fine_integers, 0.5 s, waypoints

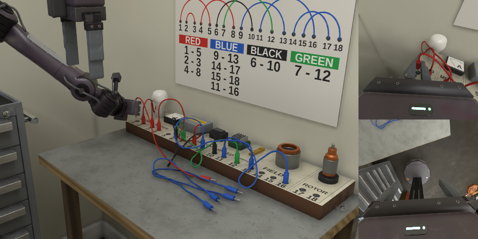R 303 -52 379, 0 0 -100, 0 -100 0, 110. L 642 492 90, 73 58 -36, 62 -78 0, 11. Base. Camera 106 -675 512, 49 80 -34, 85 -52 0
30290,-5158,37908,31400,-4,-15,11000,64154,49172,9031,-21955,-7642,-14980,1133,0,0,0

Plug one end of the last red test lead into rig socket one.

30263,-5118,37879,31407,-12,-16,11000,64324,49067,8831,-21979,-7615,-14959,86,1,0,-2
